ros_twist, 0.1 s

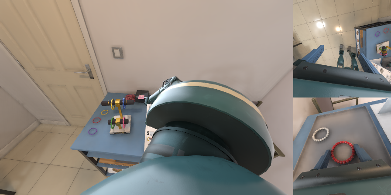R 199 -651 19, -69 -43 -58, -53 85 0, 75. L 527 218 500, 0 0 -100, 0 -100 0, 110. Base. Head -59 40. Camera 73 -73 644, 39 -66 -64, -86 -51 0

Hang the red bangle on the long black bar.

right_twist: {linear: {x: 0.005, y: -0.008, z: 0.121}, angular: {x: 0.04, y: -0.06, z: 0.00}}
right_gripper: {position: 0.065}
left_twist: {linear: {x: 0.000, y: 0.000, z: 0.000}, angular: {x: 0.00, y: 0.00, z: 0.00}}
left_gripper: {position: 0.110}
cmd_vel: {linear: {x: 0.000, y: 0.000}, angular: {z: 0.00}}
head: {pan: 0.00, tilt: 0.00}
